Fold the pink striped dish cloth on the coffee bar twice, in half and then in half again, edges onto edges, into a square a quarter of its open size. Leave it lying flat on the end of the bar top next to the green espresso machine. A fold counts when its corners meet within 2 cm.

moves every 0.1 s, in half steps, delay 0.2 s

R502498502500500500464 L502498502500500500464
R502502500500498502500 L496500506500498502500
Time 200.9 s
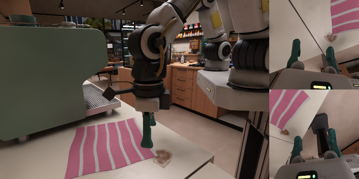C517 R521541419500600500522500598072e586450440 L508552322500600500522500598072e565452348

R500508498 L489504513
R497520490498492506500 L470514524498492506500
R493534484499488510500 L449524538499488510500
R488548477499482514500 L428534553499482514500
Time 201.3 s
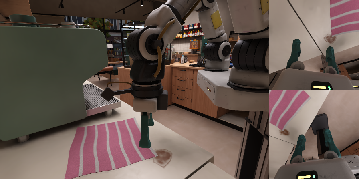C517 R520542418499600500521500598038e586450440 L506552324499600500520500598068e564452348

R484554473499480516500 L418540562499480516500
R486558471499478518500 L412542564499480518500
R486558473499478518500 L412540564499480520500
R488558473499478518500 L412540564499478520500
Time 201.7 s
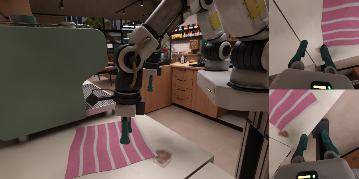C517 R517552413490599499509502600036e582453437 L491560334491600499508502600036e556457350

R486558471499478518500 L412540564499478520500
R486556471499478518500 L412540564499480520500
R484554469499478518500 L410542565499478520500
R486548469499478518500 L414540562499478518500
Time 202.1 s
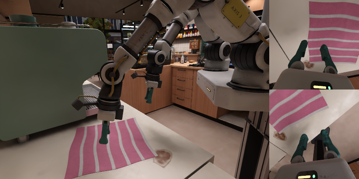C517 R514564407478598497493502600036e577457432 L473569346479598496493502600036e545466356

R484546469497480518500 L420538558499480518500
R483542465499486514500 L431532551499486514500
R483542461499490508500 L441528546499492510500
R479538455498494506500 L445524542499494508500
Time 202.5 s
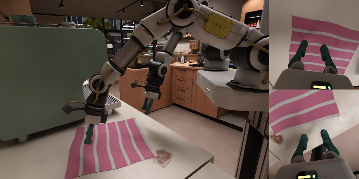C517 R510575401468594492479501598036e572464427 L456577358469595492479501598036e536479366

R477536454498494506500 L447524540498494506500
R479528457 L452522535500496506500
R483522465500496504500 L464518529500496504500
R490512477 L477510520500498504500
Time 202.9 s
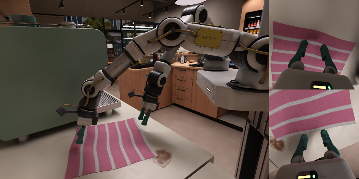C517 R505583392465593490474500597036e568472420 L444583367466593490474501597036e531493372

hold
R502498500
hold
hold
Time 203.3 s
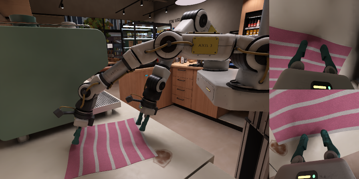C517 R503585387464593490473500596036e567477416 L440585370464593490473500596036e529502373

hold
hold
L504496502
R504496504 L504494502
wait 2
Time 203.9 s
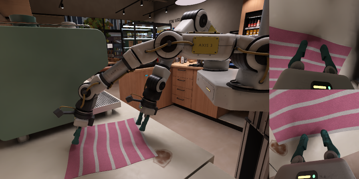C517 R503585387464593490473500596036e567477416 L440585370464593490473500596036e529501373

hold
hold
R502502502 L502502502
R500508502 L502506502
R498510500 L502510502
